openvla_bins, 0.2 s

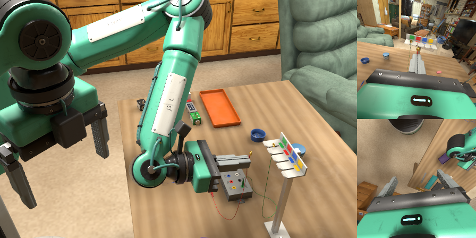R -153 72 476, 0 79 61, 65 -46 60, 110. L 140 93 743, 97 -5 24, 22 59 -78, 1. Camera 797, -1 -79 -61

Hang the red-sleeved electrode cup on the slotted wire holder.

128 128 128 128 128 128 255 140 128 130 128 128 128 0
